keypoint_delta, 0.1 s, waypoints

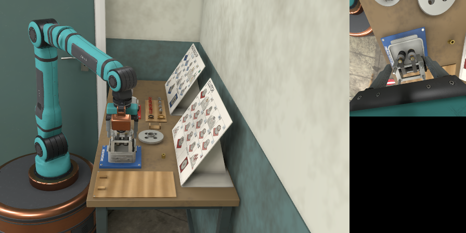R -158 674 1210, 0 100 0, 100 0 8, 89. Camera 776, 3 44 90, 100 -7 0

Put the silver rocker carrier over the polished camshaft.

R500498499505501500496501500
